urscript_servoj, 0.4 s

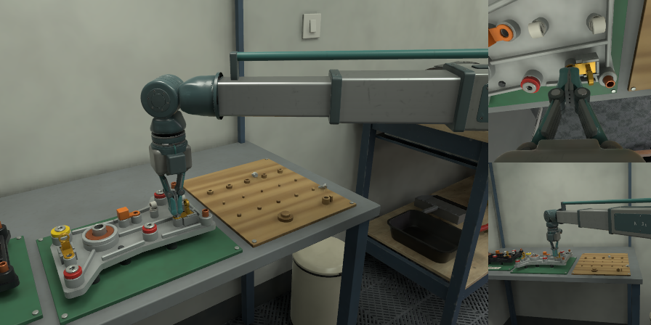R joints 41 89 172 172 0 -89 -124, 659 -525 79, 0 0 -100, -99 11 0, 0. Torso joints 657. Base. Camera 916 139 464, -50 -78 -38, -84 54 -1
servoj([0.7110, 1.5547, 0.172, 0.172, -0.0003, -1.5542, -2.1667])
rq_move(255)
set_torso([0.657])
set_base([0.000, 0.000, 0.0000])

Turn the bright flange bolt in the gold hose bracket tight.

servoj([0.7101, 1.5501, 0.172, 0.172, -0.0013, -1.5554, -1.0164])
set_base([0.000, 0.000, 0.0002])
